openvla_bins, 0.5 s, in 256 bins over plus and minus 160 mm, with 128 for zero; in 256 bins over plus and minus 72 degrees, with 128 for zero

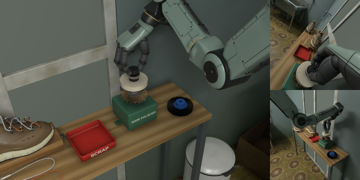R -5 -77 1088, 2 79 61, -93 25 -29, 27, tips 20 32 148, 31 77 150, 8 78 150, -13 51 67. Camera 827, -2 -79 -61

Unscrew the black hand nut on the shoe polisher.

128 128 128 128 119 121 26 128 122 130 128 132 129 128 131 129 128 129 128
